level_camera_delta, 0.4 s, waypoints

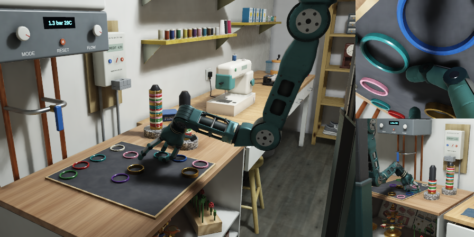R -66 510 1118, -43 89 13, -10 10 -99, 95, tips 0 -81 152, -2 -1 144, -73 42 153. Base. Camera 523, 0 30 96, 100 0 0

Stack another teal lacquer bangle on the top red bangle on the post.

R501499500500501501490t500518500i501501500m500500500 B499500500
